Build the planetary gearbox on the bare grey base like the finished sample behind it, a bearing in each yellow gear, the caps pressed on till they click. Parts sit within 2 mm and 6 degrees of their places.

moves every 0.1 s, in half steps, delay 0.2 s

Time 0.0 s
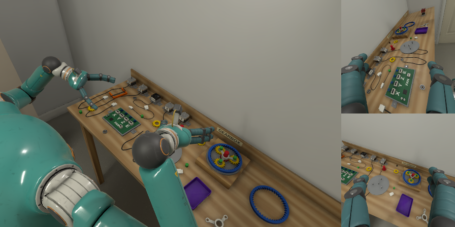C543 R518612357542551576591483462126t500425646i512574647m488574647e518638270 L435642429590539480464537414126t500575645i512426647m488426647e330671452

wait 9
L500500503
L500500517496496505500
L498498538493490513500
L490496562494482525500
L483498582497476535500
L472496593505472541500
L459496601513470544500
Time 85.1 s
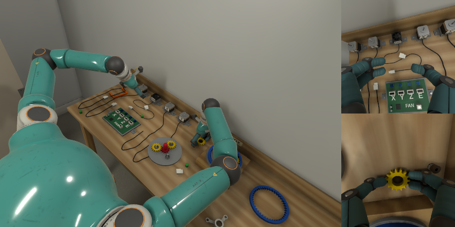C543 R549693412500600500576500565041t500469630i512527631m488528631e550634336 L470658459533584543558518421049t500534630i512468631m488468631e376615444

R497456498512504494500
R492432494525508489500e535466451
R482412484536510484500
R465406473542510483500
R445418460540510489500
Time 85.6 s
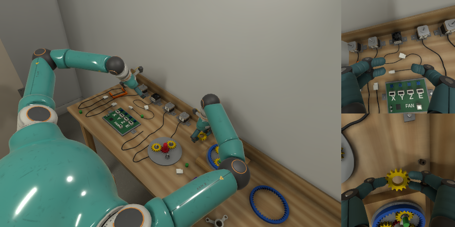C543 R548681411507599513578486561041t500469630i512527631m488528631e554630331 L470658459534584543558518421049t500534630i512468631m488468631e376615444

R426438449533510495500
R412462444519510501500
R409484442503510510500e504484488
R408506443486510517500
R411526446472510522500
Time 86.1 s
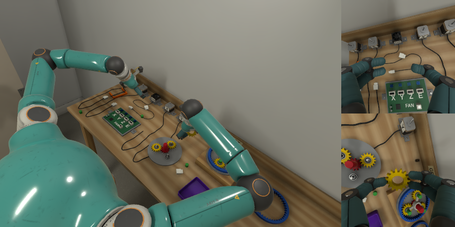C543 R530663399516590540582466546041t500469630i512527631m488528631e562623314 L470658459534584543558518421049t500534630i512468631m488468631e376615444

R424554455462510522500
R441572465457510518500
R464572482465508512500
R481562492475506507500
R492544497485504504500
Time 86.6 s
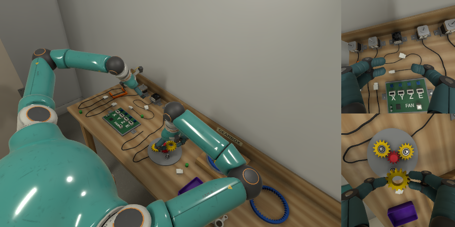C543 R510676386503599511590493543041t500469630i512527631m488528631e559626323 L470658459533584543558518421049t500534630i512468631m488468631e376615444

R498528499490502503500
R502512501496502502500
R500504500
R500502500
hold
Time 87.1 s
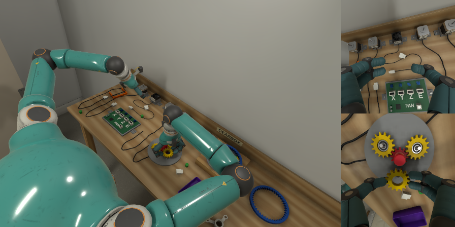C543 R509684385500600500591500541041t500469630i512527631m488528631e556632327 L470658459533584543558518421049t500534630i512468631m488468631e376615444

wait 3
R500502500
R502506501
R502510501
R500512503500498500500
R499512502
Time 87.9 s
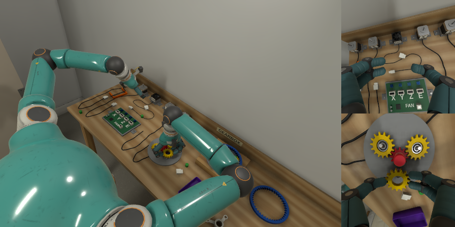C543 R509685385500600500591500541041t500469630i512527631m488528631e556632327 L470658459533584543558518421049t500534630i512468631m488468631e376615444

R500512500
R500510500
R500510500
R500510500
R500510500
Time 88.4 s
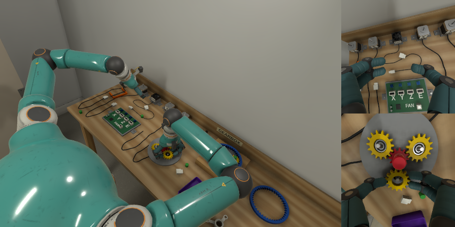C543 R509688385500600500591500541041t500469630i512527631m488528631e556634327 L470658459533584543558518421049t500534630i512468631m488468631e376615444

R500510500
R502512501
R502510501e500498500
R500508500
R500504500
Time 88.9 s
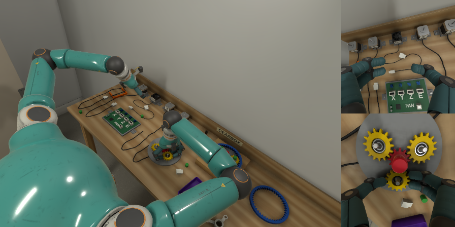C543 R509691386500600500591500541041t500469630i512527631m488528631e556636327 L470658459533584543558518421049t500534630i512468631m488468631e376615444

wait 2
Rt500505498i500496499m500496499
R500500500t500501500i500499500m500499500
Rt500499500i500501500m500501500
Rt500498500i500503500m500503500
R500498500t500497501i500504500m500504500
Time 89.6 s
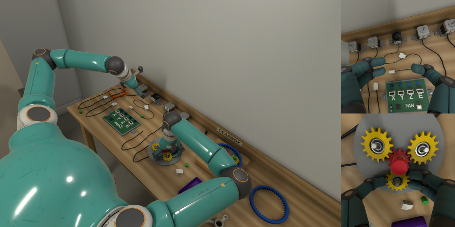C543 R509692386500600500591500541042t500469630i512527631m488528631e556635327 L470658459533584543558518421049t500534630i512468631m488468631e376615444

R500496500t500497501
R500490500t500498501
R500482500t500500499
R500470500t500501499
R503460500
R512444494511502498500
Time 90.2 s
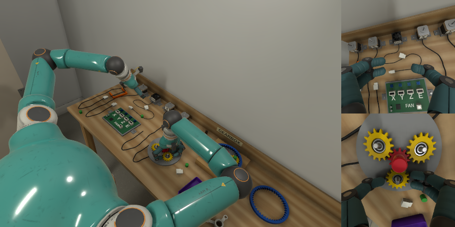C543 R509690386500600500591500541049t500465631i512532631m488532631e556634327 L470658459533584543558518421049t500534630i512468631m488468631e376615444

R526432484523506495500
R555434468533510489500
R583444456535512486500
R599460448533512482500e532470370
R603474446528512478500e520474369
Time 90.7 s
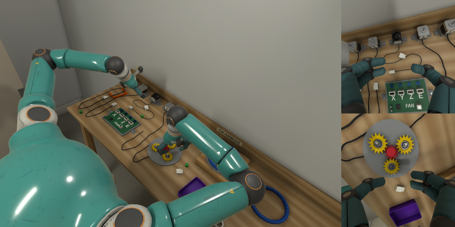C543 R516675382505599516592490537049t500466630i512532631m488532631e561626316 L470658459534584543558518421049t500534630i512468631m488468631e376615444

R605482447520512480500e508476375
R606488448511512481500
R606492448507512480500
R606496448506514482500
R606498448503514482500
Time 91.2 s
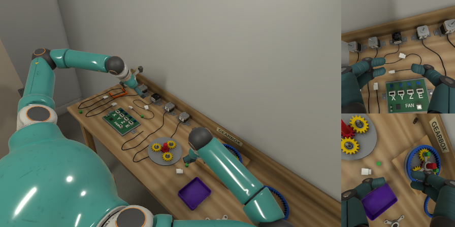C543 R544667369525590536592466521049t500466630i512532631m488532631e566619282 L470658459534584543558518421049t500534630i512468631m488468631e376615443

R608502449498514486500
R608506449493514493500
R608508449488514503500
R609510451480514518500
R607512454475512529500
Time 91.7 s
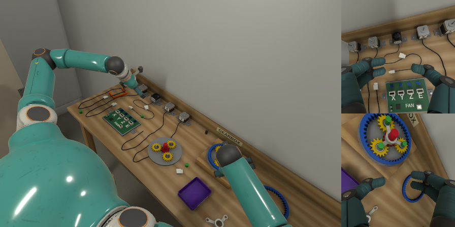C543 R574667355541585532588454510049t500466630i512532631m488532631e561615262 L470658459534584543558518421049t500534630i512468631m488468631e376615444

R586516463479508529500e510508527
R563518474484506526500e511508530
R554518477486506522500
R551520477486506522500
R546530481487506525500
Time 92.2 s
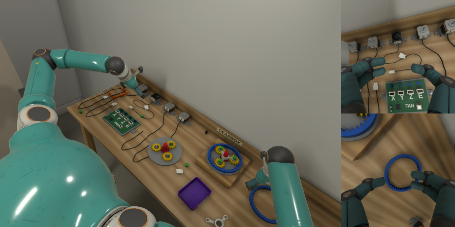C543 R599671343522597512597477508049t500466630i512532631m488532631e562616265 L470658459533584543558518421049t500534630i512468631m488468631e376615444

R539538486488506523500
R524534490491504516500
R508522496496502509500
R501510498498502503500
hold
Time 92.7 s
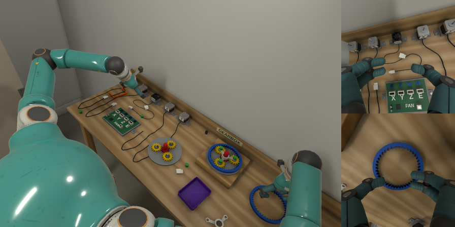C543 R609679339501600501600499504049t500466630i512532631m488532631e566622276 L470658459533584543558518421049t500534630i512468631m488468631e376615444

R502500501500500500500
hold
hold
hold
Rt500497502i500504502m500504502
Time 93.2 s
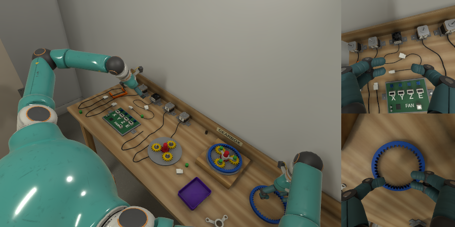C543 R609680339499600500600501504049t500466630i512532631m488532631e566623278 L470658459533584543558518421049t500534630i512468631m488468631e376615444

Rt500481508i500520509m500520509
Rt500458508i500546509m500546509
Rt500445498i500560498m500560498
Rt500453490i500551488m500551488
Rt500472489i500529487
Rt500485492
Rt500493495
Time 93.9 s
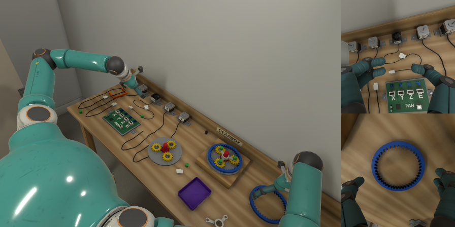C543 R609680339499600500600501504126t500413634i512591636m488591636e566623278 L470658459533584543558518421049t500534630i512468631m488468631e376615444

Rm500501499
R500504500t500504504i500494504m500494504
R500510500t500507507
R500518500t500505504m500494503
R500524500t500507505i500495503m500495503
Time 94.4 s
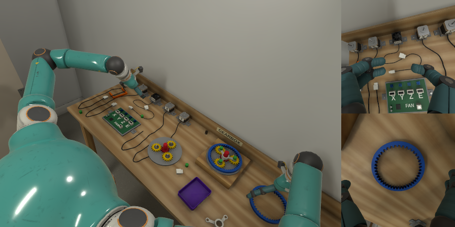C543 R609681339499600500600501504126t500399626i512601629m488600630e566623278 L470658459533584543558518421049t500534630i512468631m488468631e376615444

R500528500i500495503m500495503
R500528500
R502526501i500499500
R500522500i500498501
R500516500t500502501i500499500m500497501
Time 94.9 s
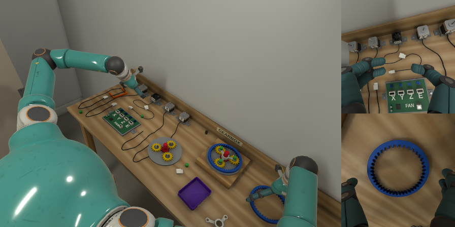C543 R609687339499600500600501504126t500408634i512593635m488592635e566626278 L470658459533584543558518421049t500534630i512468631m488468631e376615444

R500508500t500500501m500499500
R500504500t500499500
Rm500502499
R500500500498500499500
R500500500m500501500
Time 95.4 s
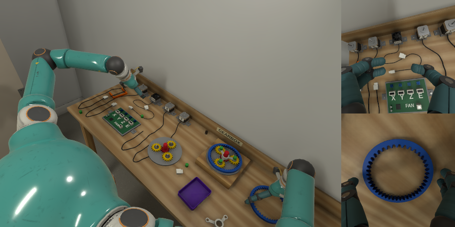C543 R609691339499600500600501504126t500408635i512591635m488590636e566627278 L470658459533584543558518421049t500534630i512468631m488468631e376615444

hold
Rt500507505i500496504m500495504
R500502500
Rt500507505i500495504m500494504
Rt500506504i500493504m500494504
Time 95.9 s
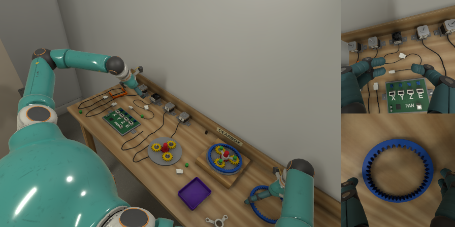C543 R609691339500600499600500504126t500409635i512591636m488590636e566627278 L470658459533584543558518421049t500534630i512468631m488468631e376615444

Rt500506504i500493505m500495504
Rt500506503m500495503
Rt500505503i500495503m500494503
Rt500499499i500492504m500493504
Rt500503501i500494502m500496502
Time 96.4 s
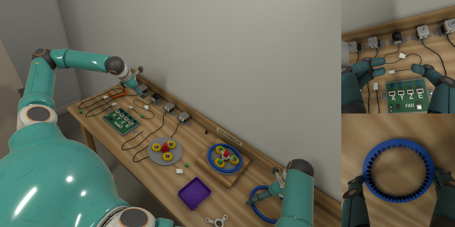C543 R609691339500600499600500504126t500418642i512583642m488583642e566627278 L470658459533584543558518421049t500534630i512468631m488468631e376615444

Rt500510504i500491504m500493503
R500502500t500518507i500488504m500489504
Rt500519507i500488505m500488504
Ri500487505
R500504500
Ri500486505
Rm500487505
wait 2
R500500500
R500494500
R500486500
R502472501
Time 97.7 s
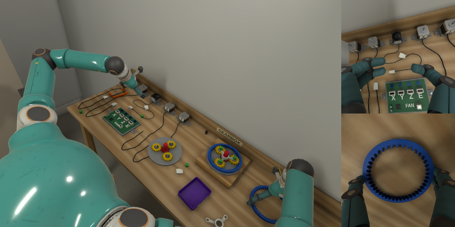C543 R609691339500600499600500504126t500420642i512580643m488580643e566627278 L470658459534584543558518421049t500534630i512468631m488468631e376615444

R500438503
R500404500e497460500
R498388499e496454502
R498388499
R500390500
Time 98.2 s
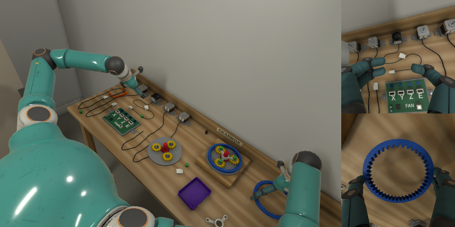C543 R610678339500600500600500504126t500420642i512580643m488580643e566622278 L470658459533584543558518421049t500534630i512468631m488468631e376615444

R500398500
R499436502
R499478502500500500500
hold
hold
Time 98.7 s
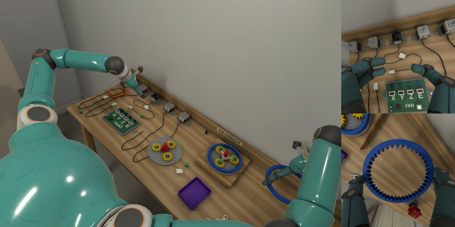C543 R609651339500600500600500504126t500420642i512580643m488580643e565613282 L470658459533584543558518421049t500534630i512468631m488468631e376615444

R498500503
R488500521500498500500
R468500555e501496530
R440500590500496500500t500518507i500487505m500488505e501498547
R410500618500492500500e498496565
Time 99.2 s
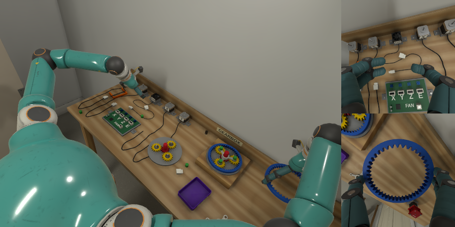C543 R608651341500600500600500504126t500420642i512580643m488580643e565613283 L470658459533584543558518421049t500534630i512468631m488468631e376615444

R382498637500490500500e492490580
R350494643500490500500e487492594
R322490638502488501500e476490601
R299492622502488501500e468482603
R288498596499488502500e461482595
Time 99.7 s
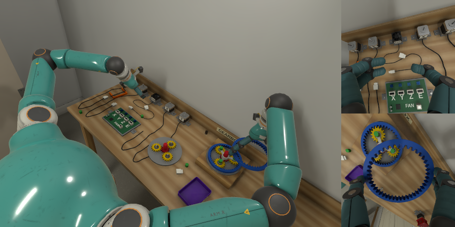C543 R581651373501600499599499511126t500420643i512580643m488580643e564612302 L470658459533584543558518421049t500534630i512468631m488468631e376615444

R289498567502488501500e457478587
R307502539502490501500e457480573
R336504515500492503500e461488561
R374508501500494503500e468490544
R419506496
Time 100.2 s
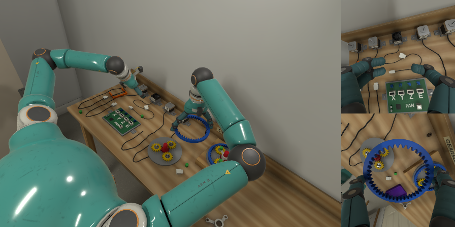C543 R525650395501600499597499522126t500420643i512580643m488580643e553606328 L470658459533584543558518421049t500534630i512468631m488468631e376615444

R461502496
hold
hold
hold
hold
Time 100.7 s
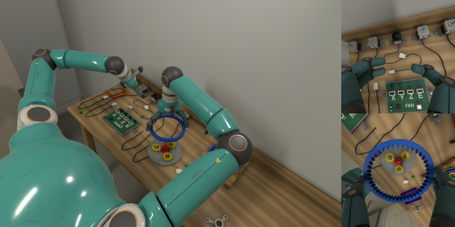C543 R506651395501600500597499525126t500420643i512580643m488580643e548605335 L470658459534584543558518421049t500534630i512468631m488468631e376615444

hold
hold
R500498500
hold
R500498500
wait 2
R500514500506498499500
R498532499512498497500
R500556497517500497500
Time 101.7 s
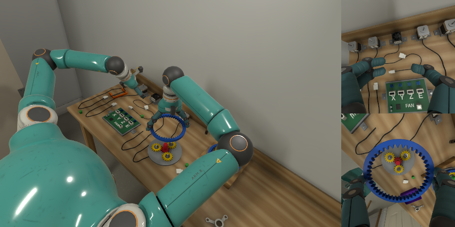C543 R506651395500600500597500525126t500420643i512580643m488580643e548605334 L470658459533584543558518421049t500534630i512468631m488468631e376615444

R501572498520500497500
R501588498
R500594500499500502500
R499582502488500503500
R500562503480500503500e488528523
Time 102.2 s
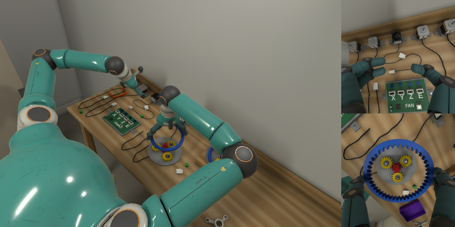C543 R506667395503599513597494525126t500420643i512580643m488580643e553613330 L470658459534584543558518421049t500534630i512468631m488468631e376615444

R500538503483500503500e489516519
R499522502492500501500e492506511
R498512499e496504505
R500504500
hold
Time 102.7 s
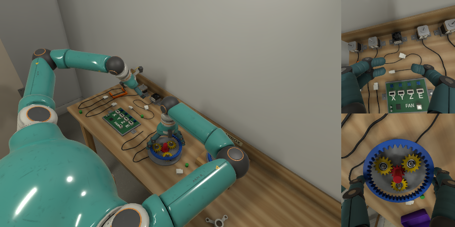C543 R506682395500600500597500526126t500420643i512580643m488580643e551621335 L470658459533584543558518421049t500534630i512468631m488468631e376615444

R502498501500500500500
R500498500
hold
hold
hold
R500502500497500500500
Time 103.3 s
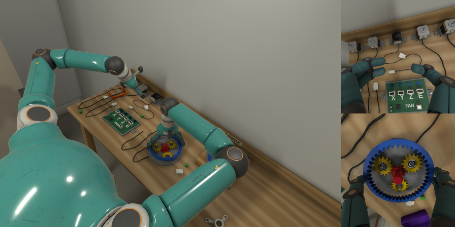C543 R506683395500600500597500526126t500420643i512580643m488580643e551621335 L470658459533584543558518421049t500534630i512468631m488468631e376615444

R500504500
R500506500
R498508499
R497510500498500499500
R499508502
R500508500
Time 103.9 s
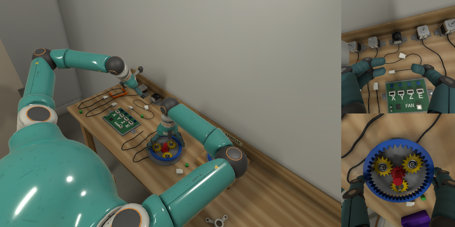C543 R506684395500600499597500526126t500420643i512580643m488580643e551622336 L470658459533584543558518421049t500534630i512468631m488468631e376615444

R500508500
R500510500
R500510500
R500510500
R500508500
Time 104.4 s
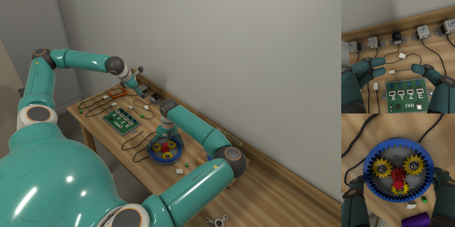C543 R505687395500600498597500526126t500420643i512580643m488580643e550623336 L470658459533584543558518421049t500534630i512468631m488468631e376615444

R500506500
hold
hold
R500500500
hold
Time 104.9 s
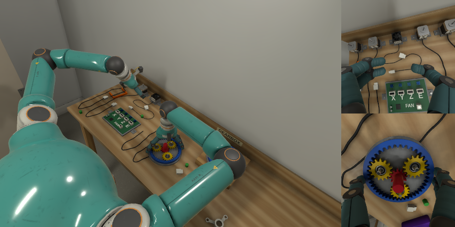C543 R506689395500600498597500526126t500420643i512580643m488580643e550625336 L470658459533584543558518421049t500534630i512468631m488468631e376615444

Rt500509504i500493503m500494503
R500498500t500501500i500500501m500500501
Rt500499499i500502499m500502499
Rt500497498i500502498m500502498
Rt500496498i500503497m500503497
R500498500t500493495i500506495m500506495
R500494500i500504497m500504497
R500490500t500496497
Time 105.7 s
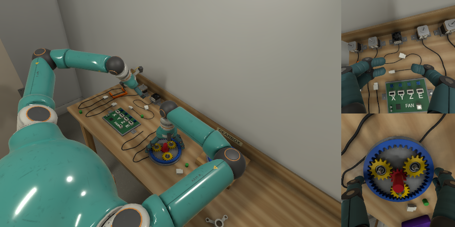C543 R505688395500600498597500526126t500416641i512583641m488584641e550624336 L470658459533584543558518421049t500534630i512468631m488468631e376615444

R500484500t500499499
R500476500
R500466500
R500458500
R500464500
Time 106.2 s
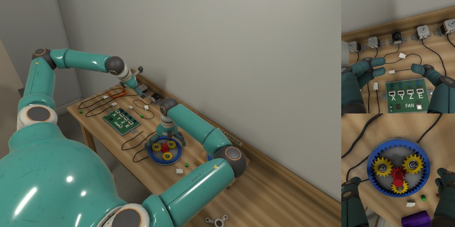C543 R506684395500600498597500526126t500412637i512587639m488587638e550623336 L470658459533584543558518421049t500534630i512468631m488468631e376615444

R500478500
R500490500
hold
hold
R502492497507498500500t500502502i500497503m500497503
